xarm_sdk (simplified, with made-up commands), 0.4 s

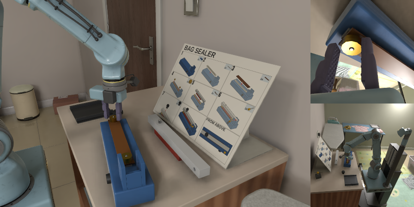R 409 -67 77, -1 1 -100, 66 -75 -1, 31. Base. Camera 211 -688 398, 43 81 -40, 88 -48 -2
arm.set_servo_cartesian([408.7, -66.6, 77.1, -179.5, 0.1, 41.4])
arm.set_gripper_position(371)
base.move(0.0, 0.0, 0.0)

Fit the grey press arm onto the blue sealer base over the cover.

arm.set_servo_cartesian([413.3, -72.8, 106.3, -179.5, 0.0, 60.8])
arm.set_gripper_position(478)
